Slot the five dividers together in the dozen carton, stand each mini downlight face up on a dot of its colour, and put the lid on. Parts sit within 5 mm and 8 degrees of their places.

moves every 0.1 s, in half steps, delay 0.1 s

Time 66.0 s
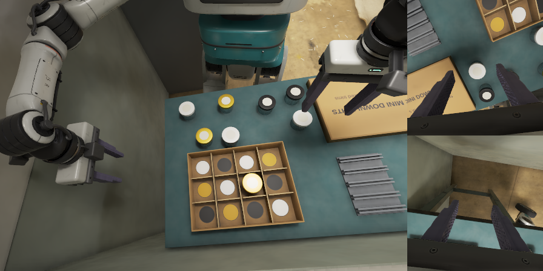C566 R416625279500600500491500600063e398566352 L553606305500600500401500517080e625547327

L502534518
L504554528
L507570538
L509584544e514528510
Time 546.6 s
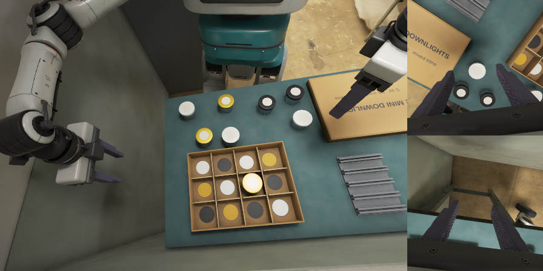C566 R416625279500600500491500600063e398566352 L565606309500600499430500429080e634545340

L494516506502500500500
L488534512
L480554518
L472570526e490502484
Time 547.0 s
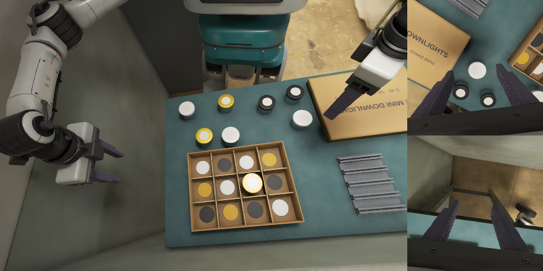C566 R416625279500600500491500600063e398566352 L564611311500600500430500429080e634546339

L469586533e484502476
L469592533
L474586526
L480574518
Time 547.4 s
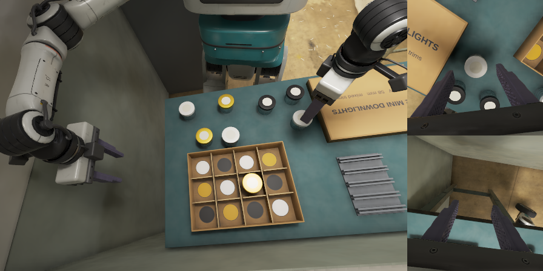C566 R416625279500600500491500600063e398566352 L557630318501600500430501429080e630547333

L488556510
L494538506
L498520502
hold
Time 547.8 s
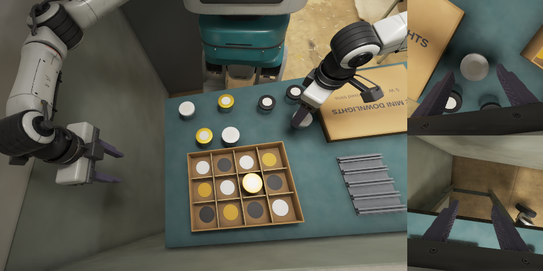C566 R416625279500600500491500600063e398566351 L555641320500600500430501429080e626551327

hold
hold
hold
L504484496
L510466490e512486518
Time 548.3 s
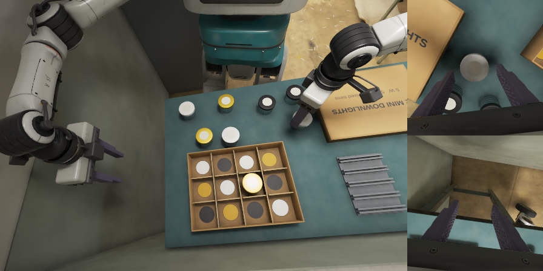C566 R416625279500600500491500600063e398566351 L555640320500600500430500429080e626551327

L518446484e518484528
L524430478e523486534
L528414474e525484538
L528406472
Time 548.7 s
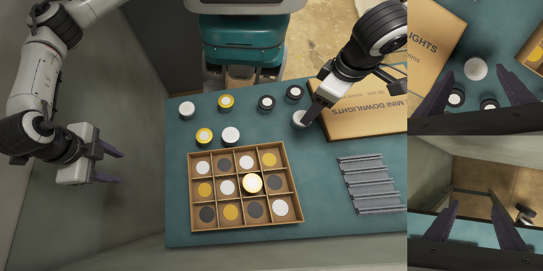C566 R416625279500600500491500600063e398566351 L559627316500600500430500429080e630548333

L526412474
L524426478
L518446482
L512464488
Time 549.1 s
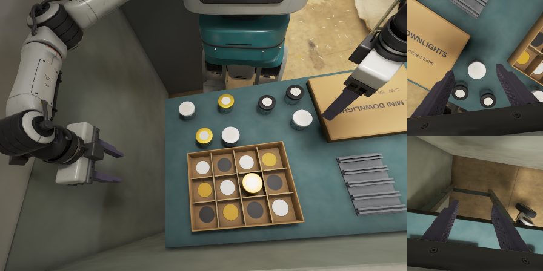C566 R416625279500600500491500600063e398566352 L564609310499600500430500429080e634546339

L506482494
hold
hold
L494516506
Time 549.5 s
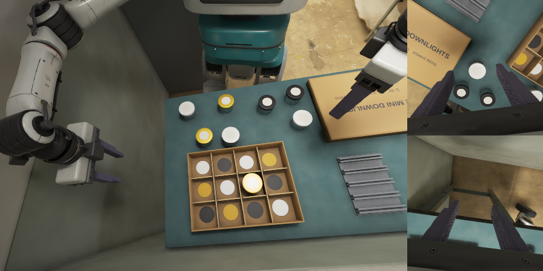C566 R416625279500600500491500600063e398566352 L566606309500600500430500429080e634545340

L488534512
L480554520
L472570526e490502482
L469584531e482502474
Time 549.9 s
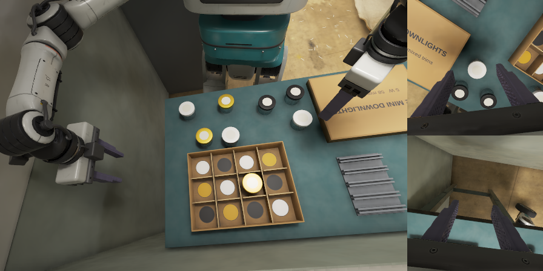C566 R416625279500600500491500600063e398566352 L562615313500600500430500429080e633546338

L469590533e477506468
L472586528
L480574520
L488556510
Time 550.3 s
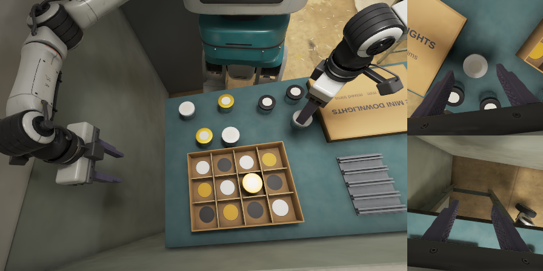C566 R416625279500600500491500600063e398566352 L556634319501600500430501429080e628547331

L494538504
L498520502
Le504512500
hold
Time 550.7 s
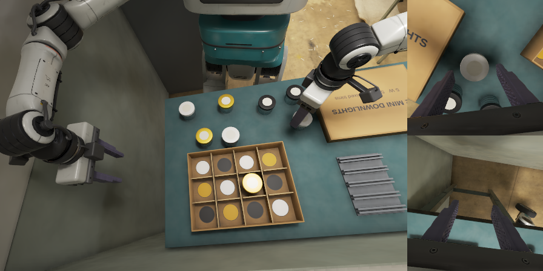C566 R416625279500600500491500600063e398566351 L555641320500600500430500429080e626550327

hold
L504484494
L510466490
L518446484
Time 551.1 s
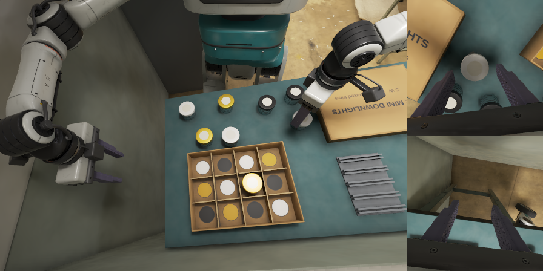C566 R416625279500600500491500600063e398566352 L555638319500600500430500429080e627551328

L522430478
L526414474
L530406471e519480534
L528412474
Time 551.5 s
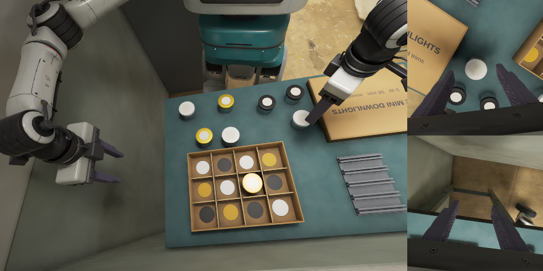C566 R416625279500600500491500600063e398566352 L561622314499600500430500429080e632549335

L524426478
L518446482
L512464488
L506482494
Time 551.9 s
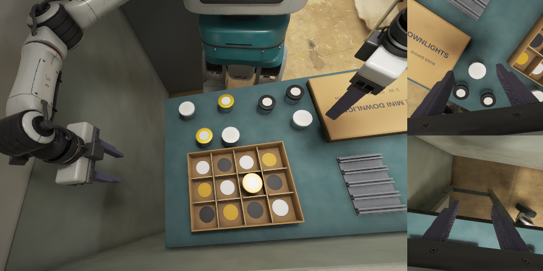C566 R416625279500600500491500600063e398566352 L565607310499600500430500429080e634546339

L502494498
hold
hold
L494516506
L486534512
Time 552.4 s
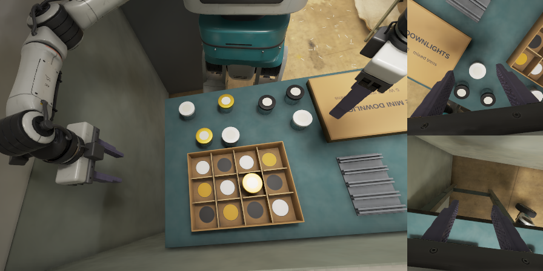C566 R416625279500600500491500600063e398566351 L566606309500600500430500429080e634546339

L480554520
L472570526e490504482
L469584531498502500500e484504474
L469592531e475508466
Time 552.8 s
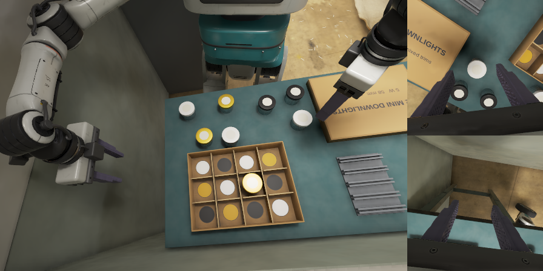C566 R416625279500600500491500600063e398566351 L561617313500600500430500429080e633547336

L472586526
L480574520
L488556512
L494538506
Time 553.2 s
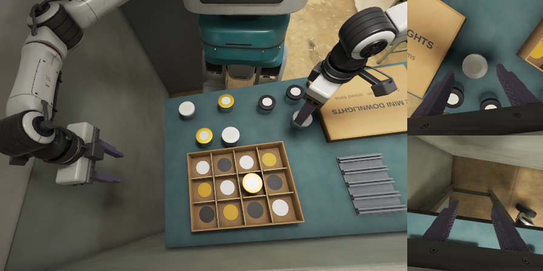C566 R416625279500600500491500600063e398566351 L556635319501600500429500429080e627549329

L498520500
hold
hold
hold
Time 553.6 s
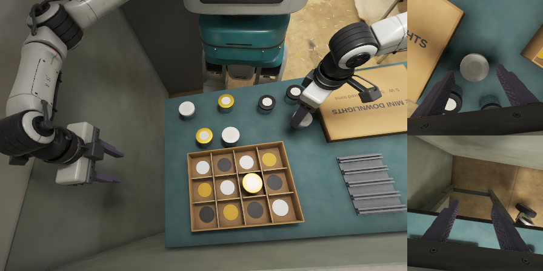C566 R416625279500600500491500600063e398566351 L555641320500600500429500429080e626551327

L504484496
L510466490
L518446484
L522430480e523482534
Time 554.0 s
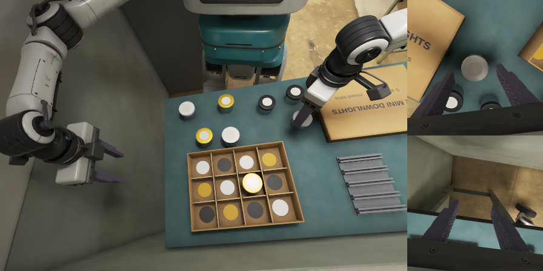C566 R416625279500600500491500600063e398566352 L556636318500600499429500429080e628551329

L526414474e523480536
L528406472e519484532
L528412474e512486524
L524426478e506486516
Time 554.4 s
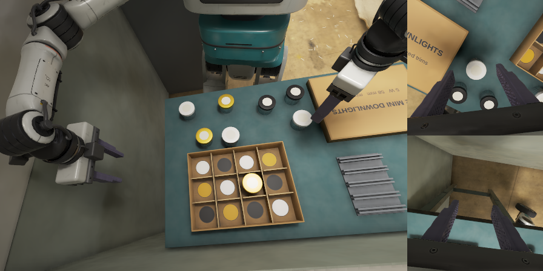C566 R416625279500600500491500600063e398566352 L562617313500600499429499429080e633548337

L518446484
L512464488
L506482494
hold
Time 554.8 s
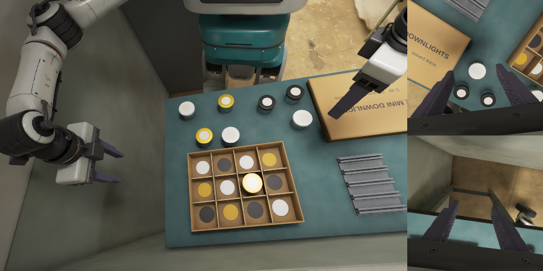C566 R416625279500600500491500600063e398566352 L565606309500600500429500429080e634546340

hold
hold
L494516506
L488532512
L480552520
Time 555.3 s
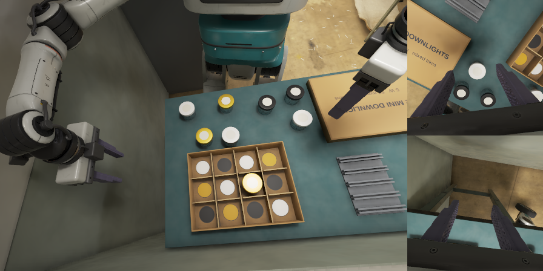C566 R416625279500600500491500600063e398566352 L565607310500600499429500429080e634545339

L472570526
L469586531e484506474
L469592531e479506468
L474586526e475512466
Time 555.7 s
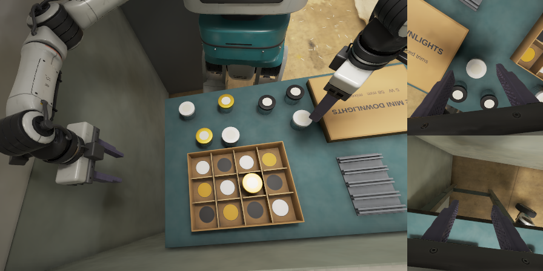C566 R416625279500600500491500600063e398566352 L560622315501600500429500429080e631547335

L480574520502498502500e479516470
L488556512
L496538506
L500520502
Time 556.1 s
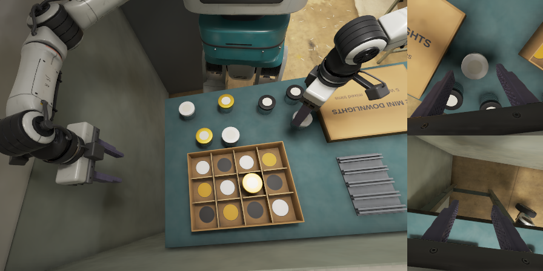C566 R416625279500600500491500600063e398566352 L555638320500600501430501429080e627550328

hold
hold
hold
L504484496
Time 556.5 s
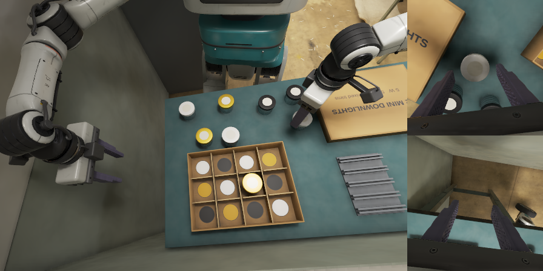C566 R416625279500600500491500600063e398566352 L555641320500600500430500429080e627551327

L510466490
L516446484
L522430478
L526414474e523482536
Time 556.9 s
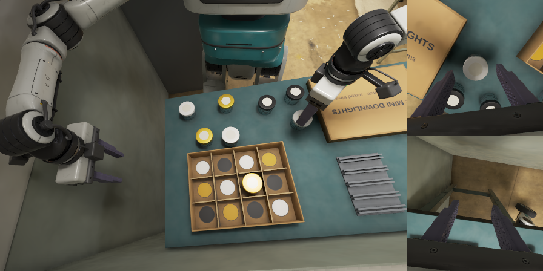C566 R416625279500600500491500600063e398566352 L558632317500600500430500429080e629550331

L530406471e519480534
L528412474
L524426476
L518446482
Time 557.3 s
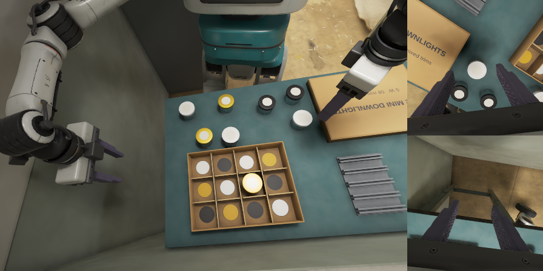C566 R416625279500600500491500600063e398566352 L564612312499600500430500429080e634547338

L512464488
L506482494
hold
hold
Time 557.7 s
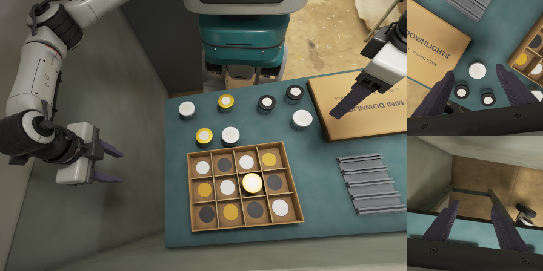C566 R416625279500600500491500600063e398566352 L566606309500600501430500429080e634546340

L500500500498500500500
hold
hold
L494516506
